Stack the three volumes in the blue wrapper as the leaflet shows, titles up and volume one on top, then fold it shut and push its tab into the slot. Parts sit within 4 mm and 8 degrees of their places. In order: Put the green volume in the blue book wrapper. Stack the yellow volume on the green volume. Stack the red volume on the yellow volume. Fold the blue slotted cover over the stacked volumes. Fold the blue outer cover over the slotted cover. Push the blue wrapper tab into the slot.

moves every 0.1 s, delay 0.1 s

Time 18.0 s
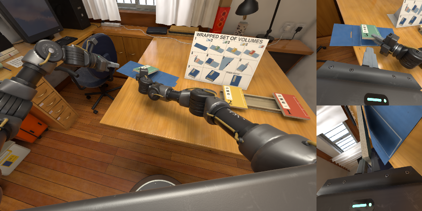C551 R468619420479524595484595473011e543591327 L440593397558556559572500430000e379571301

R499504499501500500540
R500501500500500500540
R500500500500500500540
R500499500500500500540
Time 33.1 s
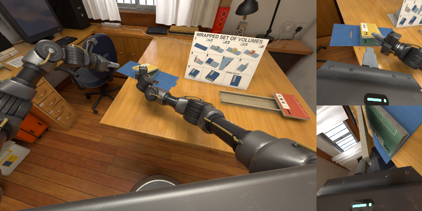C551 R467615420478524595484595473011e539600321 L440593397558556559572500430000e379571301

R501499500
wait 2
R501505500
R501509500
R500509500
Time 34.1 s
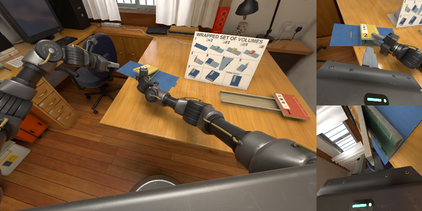C551 R468618421479523595484595473023e539601320 L440593397558556559572500430000e379571301

hold
hold
R500500500
R501502501495500503500
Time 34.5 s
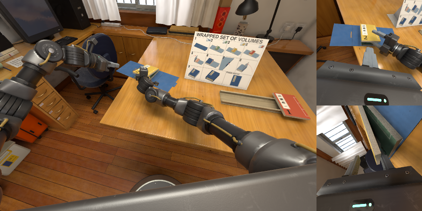C551 R468618421479523595484595473056e539601320 L440593397558556559572500430000e379571301

R501505502489500507500
R501507501486500509500
R501508500485500509500
R499507498486500508500
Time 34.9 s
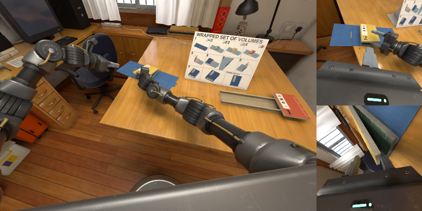C551 R468620421476533592477590462056e539601320 L440593397558556559572500430000e379571301

R497505495488500507500
R492503486493500504500
R488501480497500502500
R492501487
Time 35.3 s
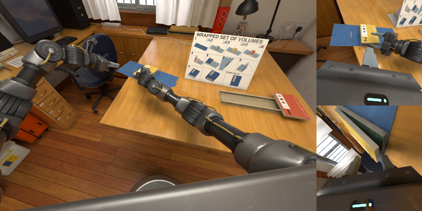C551 R466622418473545585469580448056e539602319 L440593397558556559572500430000e379571301

R500500499
R505500508
R505500508
R503499505
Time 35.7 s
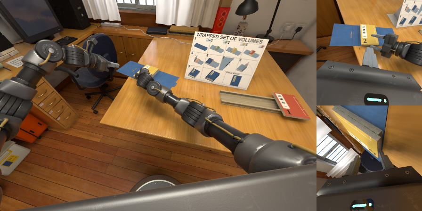C551 R465623417473545585469580448056e538603318 L440593397558556559572500430000e379571301

R502500502
hold
hold
hold
R508492496501501499500
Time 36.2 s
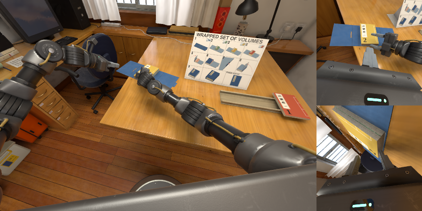C551 R466622418473545585469580448056e538602319 L440593397558556559572500430000e379571301

R518484492502501498503
R534481491503502496500
R548483492503503495505
R557486492504504494500
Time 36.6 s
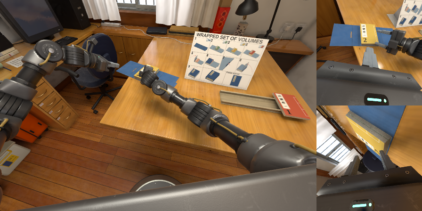C551 R475617415476543587471582451061e546605319 L440593397558556559572500430000e379571301

R558487491504504495500
R557488489504504495500
R557489487504504494504
R557490485504504494500
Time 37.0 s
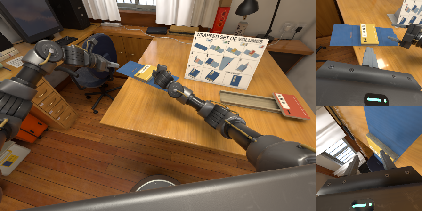C551 R498612411484540590475587457065e566608318 L440593397558556559572500430000e379571301

R557492484504504494500
R557493483504504495500
R557492483505504494503
R556492482505504494500e554483489
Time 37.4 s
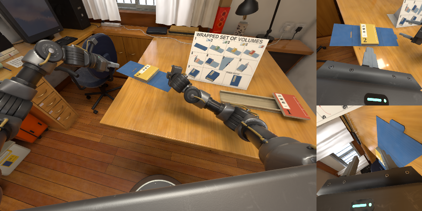C551 R518609406491537593479590462065e586607315 L440593397558556559572500430000e378571301

R556493482504504494500e552480487
R557494481504504495500
R557494480504504495504
R557495479504504494500
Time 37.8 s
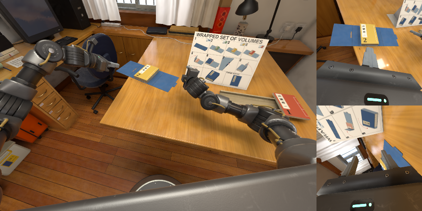C551 R543606398499530595485594470072e607600310 L440593397558556559572500430000e379571301

R556495479504504494500
R555495479504504494500
R556496478504504494503
R557496478504504495500
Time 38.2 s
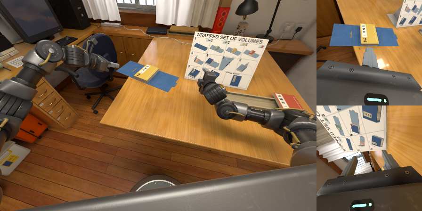C551 R562604390505526596490596475072e623593301 L440593397558556559572500430000e378571301

R556496478504503496500
R555497477
R554498477
R553498476
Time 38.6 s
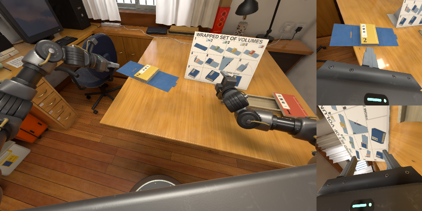C551 R586603380510521597495598480075e638585287 L440593397558556559572500430000e378571301

R553499475
R552500475
R553500475
R553500475
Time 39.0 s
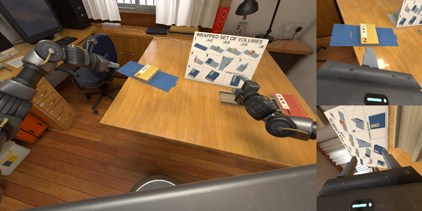C551 R607603371510521597495598480075e651568271 L440593397558556559572500430000e378571301

R552501474
R552502474
R552502474
R552502474e502470476
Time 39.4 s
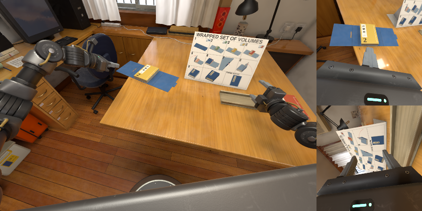C551 R628603361510521597495598480075e656552257 L440593397558556559572500430000e378571301

R551503474e501476478
R551504473
R551505472
R551506471
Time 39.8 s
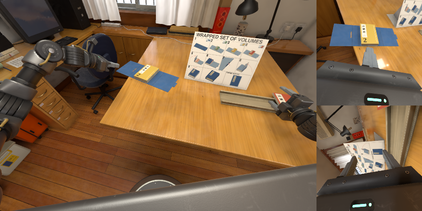C551 R646604352510521597495598480075e656541249 L440593397558556559572500430000e378571301

R550507471
R549509470
R547512470
R543513472
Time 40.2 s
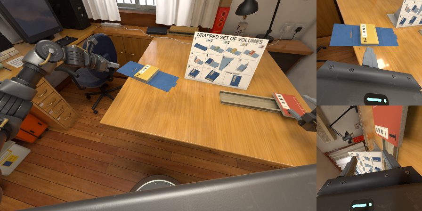C551 R669608338509521597495598479075e656537246 L440593397558556559572500430000e378571301

R537514474
R522509484
R509504493
hold
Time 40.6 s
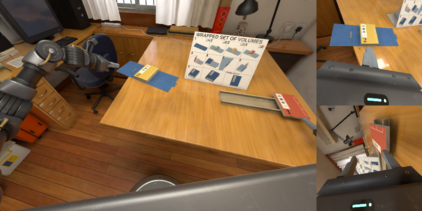C551 R681612330509521597495598479075e656542247 L440593397558556559572500430000e378571301

hold
hold
hold
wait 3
R500513501
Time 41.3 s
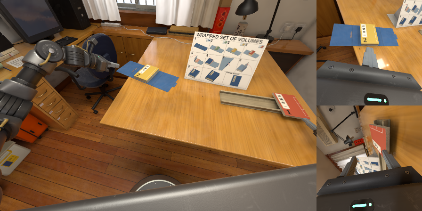C551 R681612330510521597495598479075e656542247 L440593397558556559572500430000e378571301

R500525503
R499529504
R500522504
R501512508
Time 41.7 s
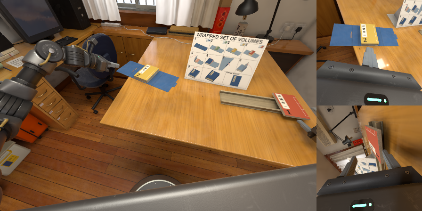C551 R681619331510521597495598479075e656549251 L440593397558556559572500430000e378571301

R503504514
R505500520
R505500520
R503500513
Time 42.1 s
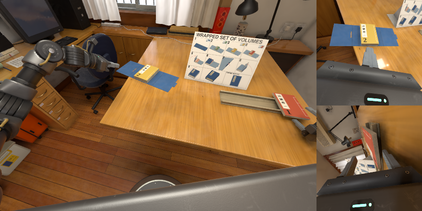C551 R682623336510521597495598480075e656553253 L440593397558556559572500430000e379571301

hold
hold
R500500499500500500460
R500500500500500500460
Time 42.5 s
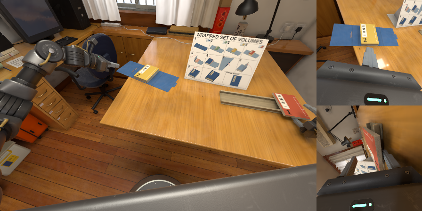C551 R683623339510521597495598480075e656554254 L440593397558556559572500430000e378571301

R500500500500500500460
R499499500500500500460
R500499499500500500460
R500500500500500500460
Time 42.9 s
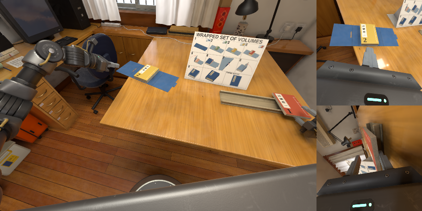C551 R683623339510521597495598480052e656554254 L440593397558556559572500430000e378571301

R500500500500500500470
hold
hold
hold
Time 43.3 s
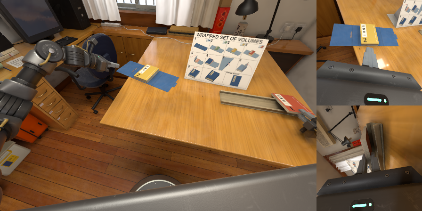C551 R683623339510521597495598480011e656554254 L440593397558556559572500430000e378571301

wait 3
R496485500
R490469501
R477457504500498500500
R464458508500497499500
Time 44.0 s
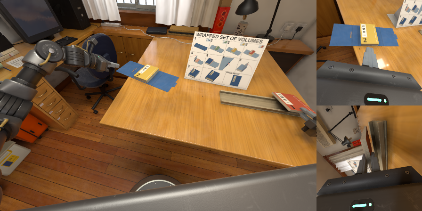C551 R681618339510521597494598479011e656548251 L439593397558556559572500430000e378571301

R457463513500495500500
R453467516500495500500
R451471518500494500500
R450472518500494500500
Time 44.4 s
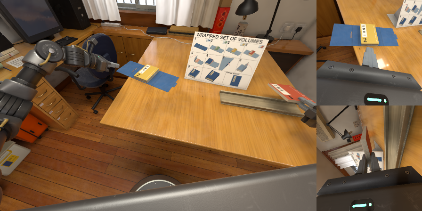C551 R668604343506522597496597478011e655535244 L440593397558556559572500430000e379571301

R449474518499494500500
R449476518499494500500
R449477519500494500500
R449478520500494501500e501504501
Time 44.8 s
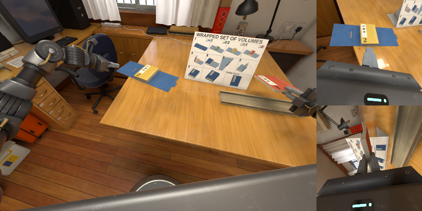C551 R645593351498524597498597476011e654529243 L440593397558556559572500430000e378571301

R448479520500495501500
R448479520500495500500
R448480519500494500500
R447481520499494500500
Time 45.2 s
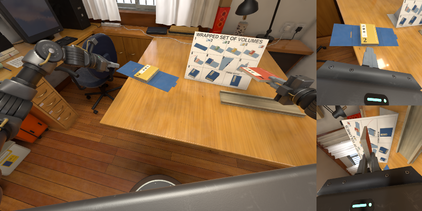C551 R625584359491525596499597475011e655531245 L440593397558556559572500430000e378571301

R447481520499494500500
R447482520500494500500
R446483521500494501500
R447484521500495501500 L500499500
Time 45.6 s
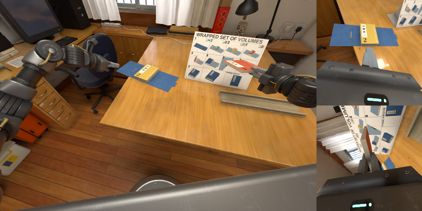C551 R604577367483526595502596473011e655540253 L440593397558556559572500430000e378571301

R447484521499495500500 L503494499500499500500
R447484521499495500500 L506489497
R447484521500496500500 L507485496500499500500
R448486521 L507485496500498500500
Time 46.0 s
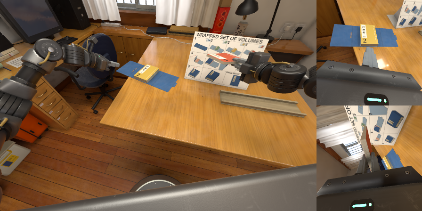C551 R583571375477528593503596472011e651560273 L441591397557556560572500431000e378570301

R447487521 L507485496
R446487522e456507565 L508485495499499500500
R446488522e455499559 L507484495499499500500
R447489522 L508484496500498500500
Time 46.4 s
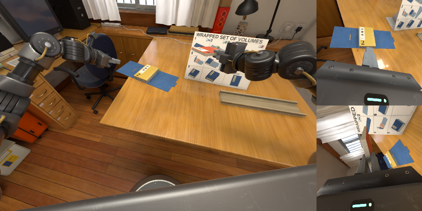C551 R562566384475528593503596472011e636568299 L444585395556557561574500433000e379567302

R448492522 L508485496500498501500
R447494522 L508484496
R452498522 L507484496499499500500
R458501519 L507486495499499500500
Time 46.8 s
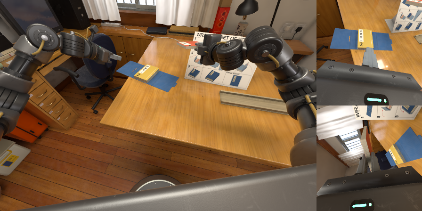C551 R541563393475528593504596472011e616567318 L447579394554557562575500434000e380564303

R474502511 L505491497500499500500
hold
hold
L500499499
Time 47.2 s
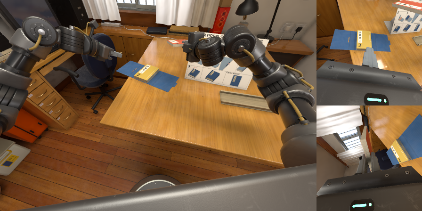C551 R529563398475528593504596472011e605569325 L449575392553557562576500435000e381562304

hold
hold
R500499500 B500500500
B501500503
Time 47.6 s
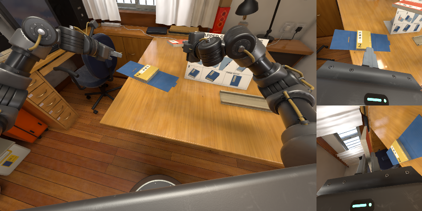C551 R529563398475528593503596472011e606569325 L449575392553557562576500435000e381562304

B503500510
B506500519
B509500527
R498500500 L498501500 B511500535
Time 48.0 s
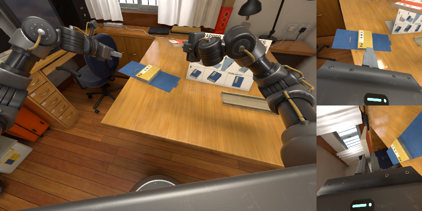C551 R529563398475528593503596472011e605569325 L448575392553557562576500435000e380562304

R498500500 B513501543
R498499500501499500500 B516501550
B518501556
L499500500 B521501563
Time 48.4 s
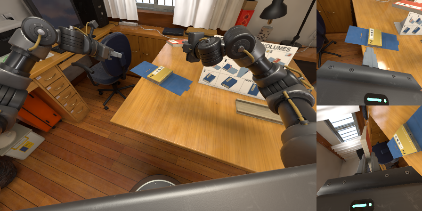C551 R529563398475527593504596473011e606569325 L448575392553557562576500435000e380562304

R499500500 B523502569
B524502576
L497500500 B525502579
B527503582
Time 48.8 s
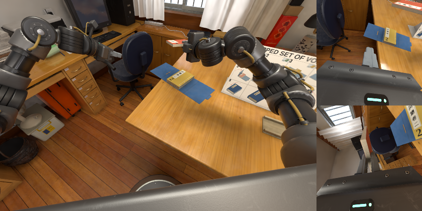C551 R529563398474527593504596473011e606570324 L448575392553557562576500435000e380562304

B528503586
R499499499 B529503589
B530503589
L499500499 B530504590
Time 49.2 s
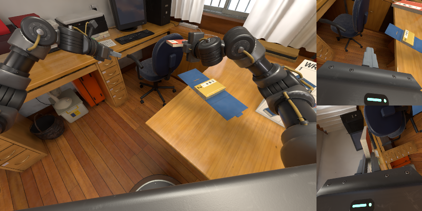C551 R529563398474527593503596473011e602570329 L448575392553557562576500435000e377562302

B530504589
B530504587
B530504585
B530504584
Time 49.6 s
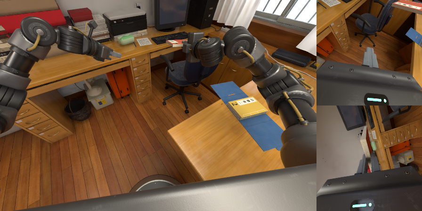C551 R529563398474527593504596473011e606570325 L448575392553557562576500435000e380562304

B529503578
B528503576
B526503573
B525503571
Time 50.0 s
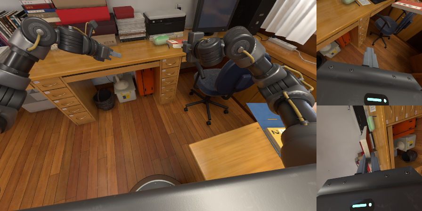C551 R529563398474527593504596473011e606570324 L448575392553557562576500435000e380562304

B524503565
B522503560
R501499499 L501499500 B519502553
B517502549
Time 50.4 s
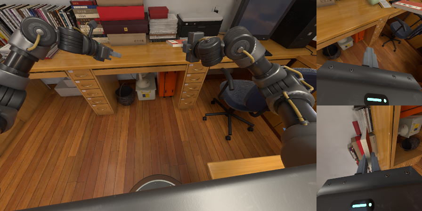C551 R529563398474527593504596473011e606570324 L448575392553557562576500435000e381562303

R502498498 L502499499 B515502543
B513502538
B511502530
R501499499 B508502523
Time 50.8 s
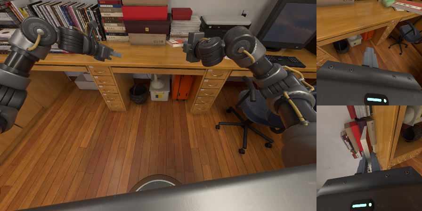C551 R529563398474527593504596473011e606569324 L448575392553557562576500435000e381562304

L502499499 B506502517
R503499498 L503499499 B503502510
R502499499 B502501503
L501499500 B505501494
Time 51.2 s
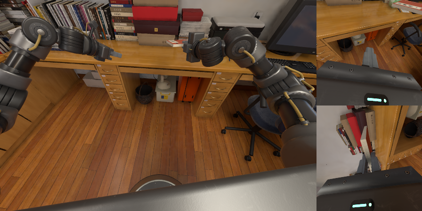C551 R529563398474527593504596473011e606570324 L448575392553557562576500435000e381562304

B512501484
R499500501 B520501470
R500501502500501500500 L501502502 B528500456
R502501502 B534499442
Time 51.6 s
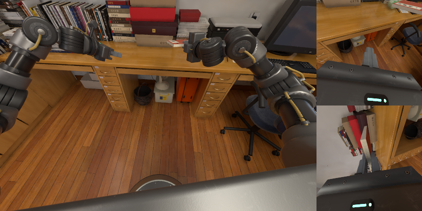C551 R529563398474527593504596473011e607570325 L449575393553557563576500435000e381562305

L504500501 B540498431
R503500500 B545497424
R502500500 L502500501 B550496419
B553495417
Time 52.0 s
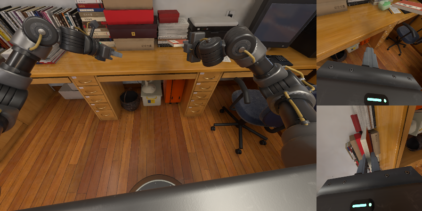C551 R530563398475527593503596473011e606569325 L449575393553557562576500435000e381562305

B556495414
R501499499 B559494411
L502500501 B559494412
B559494413
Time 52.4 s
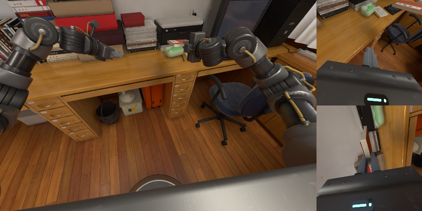C551 R530563398475527593504596473011e607569324 L449575393553557562576500435000e381562304

B558494417
B555494421
B554494424
B550495432
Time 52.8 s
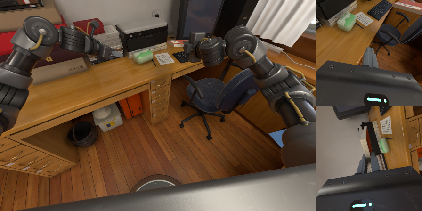C551 R530563398475527593504596473011e607569324 L449575393553557562576500435000e382562304

L500500499 B544496443
B539496449
R498497497 B533497456
B527497466
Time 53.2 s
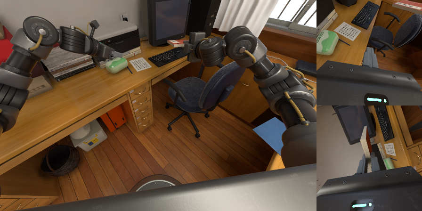C551 R530563398475527593503596472011e607569324 L449575392553557562576500435000e381562304

R499499499 L499499499 B519497477
B512498486
R497497497 L497498497 B505498495
B500498494
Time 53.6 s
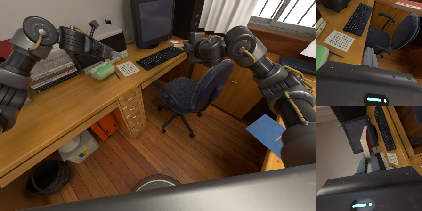C551 R530564398475528593503596472011e606569324 L449576392553558562576500435000e381561304

B497498487
B496498476
R503500500 B495498466
R503499500 L503500500 B493498458
